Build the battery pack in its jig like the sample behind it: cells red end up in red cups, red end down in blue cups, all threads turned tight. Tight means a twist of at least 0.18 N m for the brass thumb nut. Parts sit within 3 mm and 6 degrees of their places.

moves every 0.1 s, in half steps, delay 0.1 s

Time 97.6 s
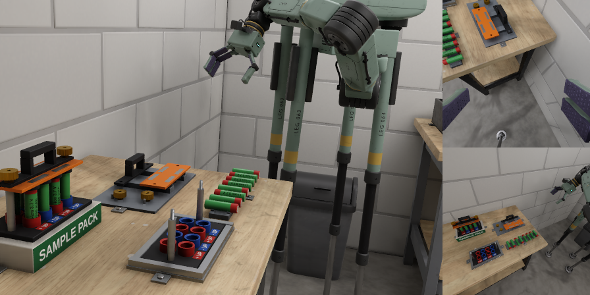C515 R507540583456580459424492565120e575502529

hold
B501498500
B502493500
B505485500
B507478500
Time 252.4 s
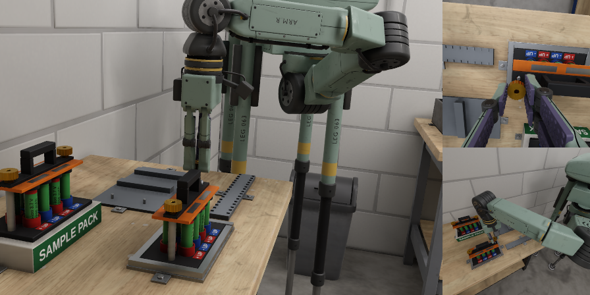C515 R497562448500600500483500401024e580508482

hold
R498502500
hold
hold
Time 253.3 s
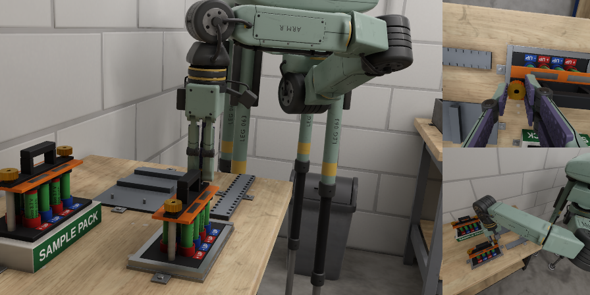C515 R498565448500600500484500401024e581509482

hold
R500500500
hold
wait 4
R500500502500520500500
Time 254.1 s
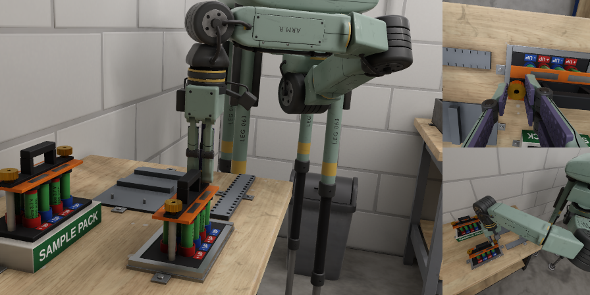C515 R498565448500600500484500401024e581509482

R500502502500558500500
R500502500500584500500
R500504500500592500500
R500502500500594500500
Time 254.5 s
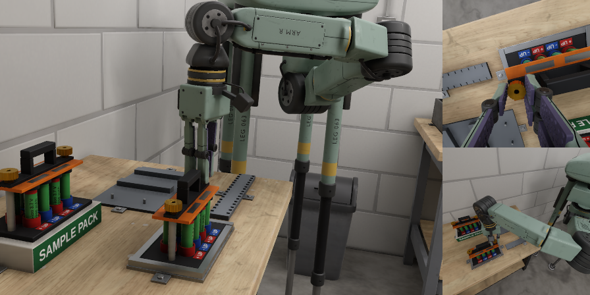C515 R498565448501600500443500418024e581512481

R500502500500592500500
R500502500500594500500
R500502500500594500500
R500502500500594500500
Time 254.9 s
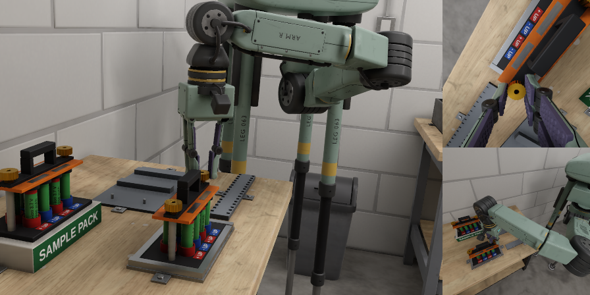C515 R498565448500600500403500474024e581516479

R500502500500590500500
R500502500500592500500
R500504500500594500500
R500502500500590500500
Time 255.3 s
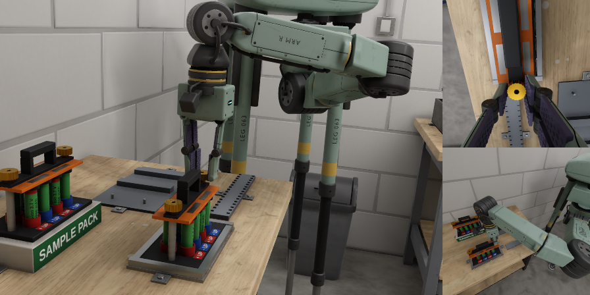C515 R498565448500600499409500542024e581520478

R498504500500592500500
R498504500500592500500
R498502500500592500500
R500502500500592500500
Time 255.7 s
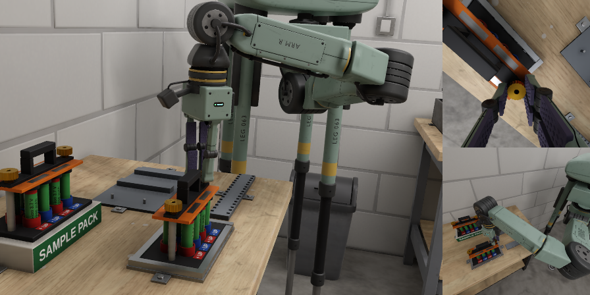C515 R498565447500600500456500590024e581524477

R498504502500594500500
R498502502500592498500
R498502502500592500500
R498504502500592500500
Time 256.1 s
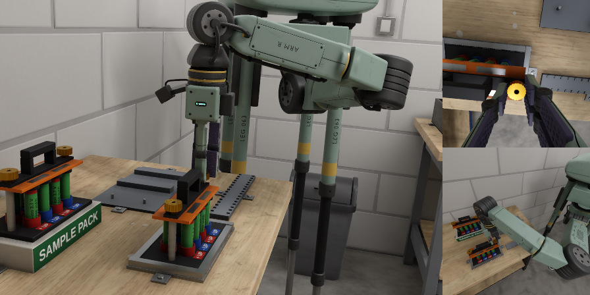C515 R498565447500600500524500597024e580526476

R500504502500592500500
R500502502500592500500
R500502502500592500500
R498502502500592500500
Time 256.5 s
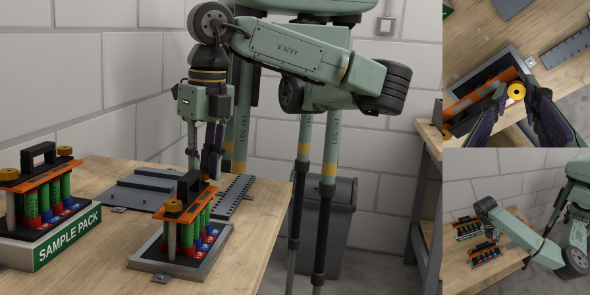C515 R498565447500600500580500559024e580529476

R500504502500592498500
R500502502500594500500
R500502502500592500500
R500502502500594498500
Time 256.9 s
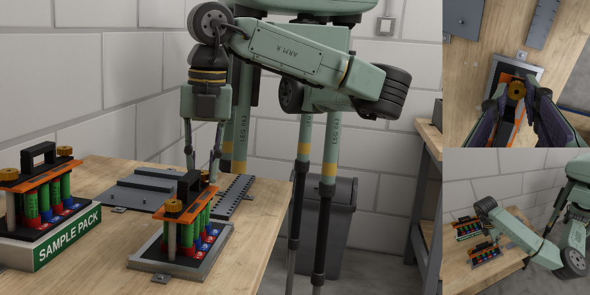C515 R498565447500600499600500494024e580531475

R500504502502592498500
R500502502502594500500
R500502502500590500500
R500502502500578500500
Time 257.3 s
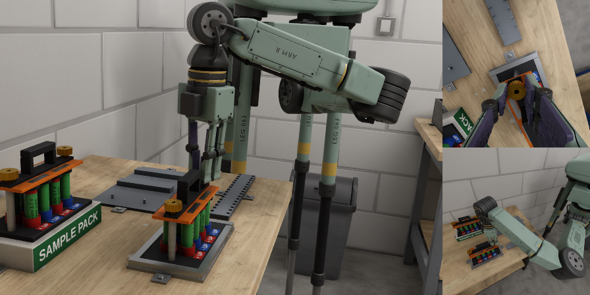C515 R498565448500600500573500431024e579533475

R500502502500542500500
hold
hold
R500500500500500500500
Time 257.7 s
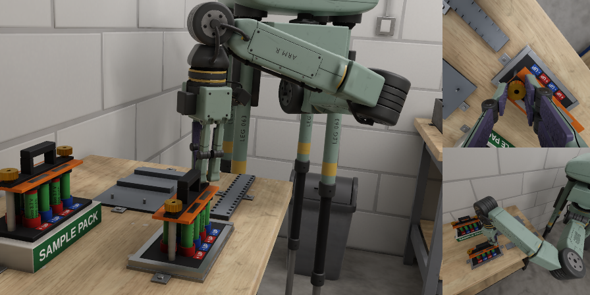C515 R498565448500600500551500414024e579533475

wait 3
R500500500500500500510
R500500500500500500506
hold
hold
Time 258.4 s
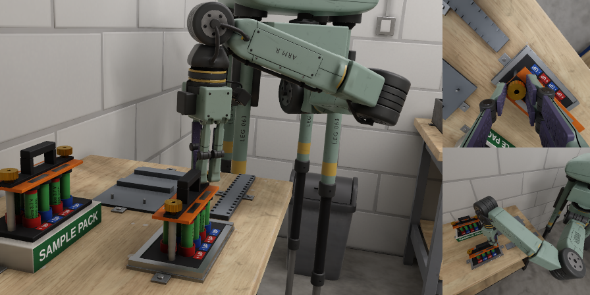C515 R498565448500600500551500414030e579533475

hold
R500500500500470500500e508464508
R500502500500424500500e511428515
R500500502500396500500
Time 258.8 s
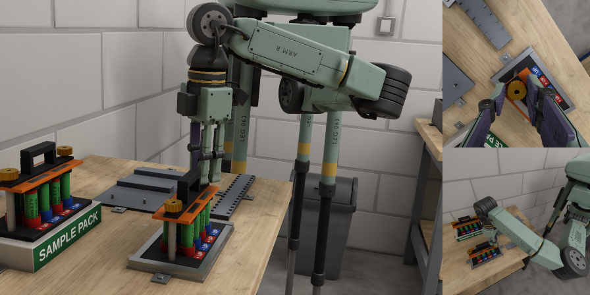C515 R498566448500600500565500424030e580530475

R500500500500390500500
R500502498500388502500
R500500500500390502500
R500500500500390500500
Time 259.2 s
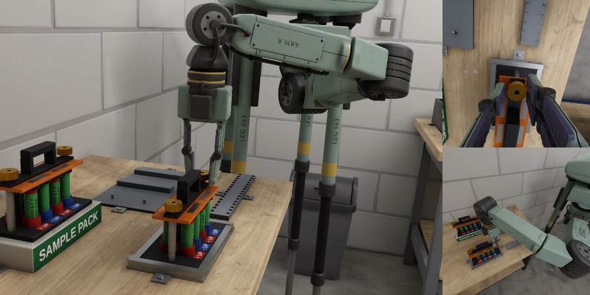C515 R498566448500600499600500497030e581521478

R500500500502388500500
R500500500500390502500
R502500500500390500500e502484506
R500498500500386500500
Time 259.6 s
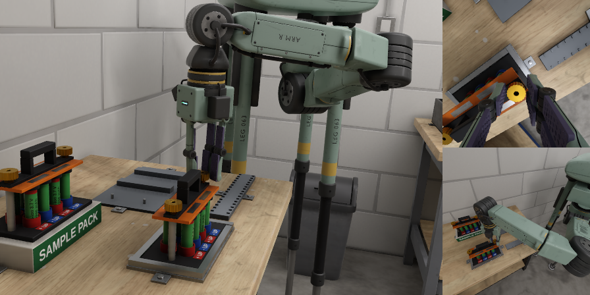C515 R498566448500600500569500572030e581517479

R500500500500390500500
R502500500500390500500
R500500500500390500500e502498502
R500500500500388500500
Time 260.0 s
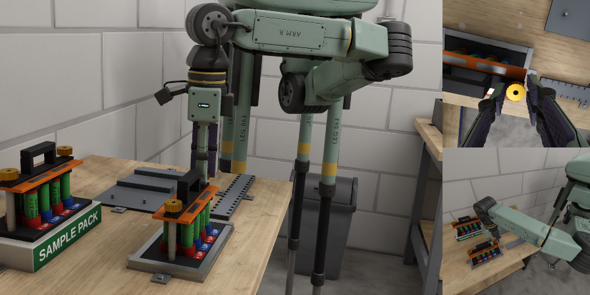C515 R498566448500600500493500600030e581512481

R500500500500386500500e502498502
R500498500500390500500e502496502
R500500500500390500500e502510496
R500500500500388500500
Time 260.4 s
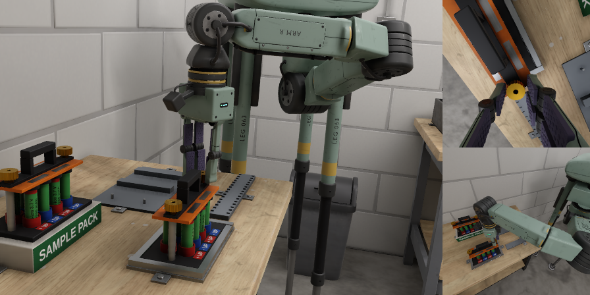C515 R498566448500600500421500561030e581512481

R500502500500388500500e500500500
R500500500500388500500e500506498
R500500500500390500500
R500500500500388500500e500502500
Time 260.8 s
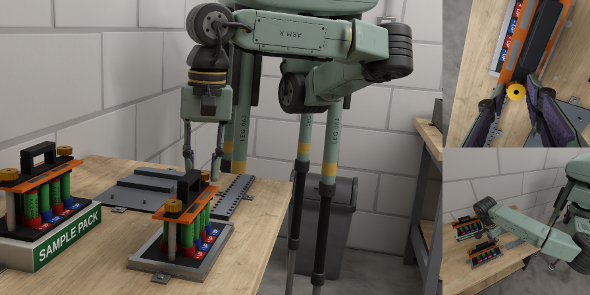C515 R498566448500600500402500482030e581513481

R500498500500388500500e500504498
R500502500500388500500e500500500
R500500500500388500500e498502498
R500500502500418500500
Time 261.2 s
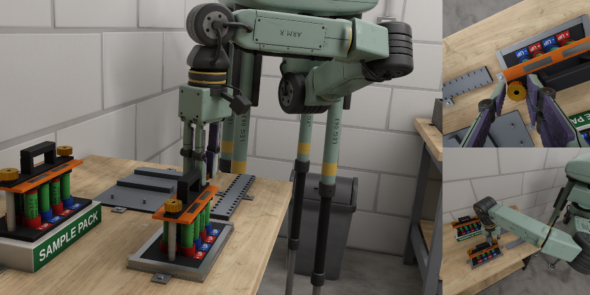C515 R498566448500600500448500414030e581512481

R500500500500462500500
hold
hold
R500500500500502500488
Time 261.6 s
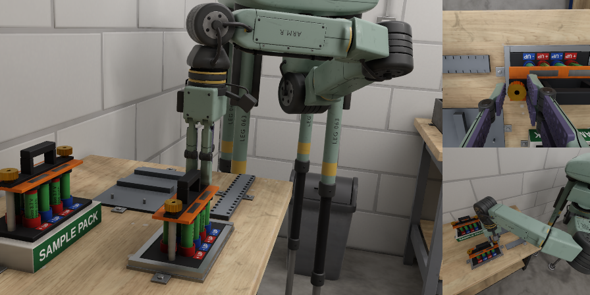C515 R498566448500600500473500404030e582512481

hold
R500500500500500500500
hold
hold
